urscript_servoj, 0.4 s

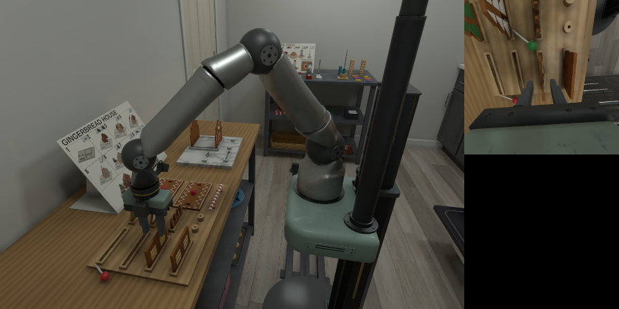R joints -39 34 -4 97 3 50 124, 478 319 99, 0 0 -100, -100 0 0, 34. Torso joints 520. Base. Camera 141 827 620, 20 -86 -47, -98 -22 -2
servoj([-0.6798, 0.5876, -0.0667, 1.6847, 0.0444, 0.8693, 2.1656])
rq_move(176)
set_torso([0.520])
set_base([0.000, 0.000, 0.0000])

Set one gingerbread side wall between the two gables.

servoj([-0.6806, 0.5992, -0.0680, 1.6907, 0.0481, 0.8507, 2.1711])
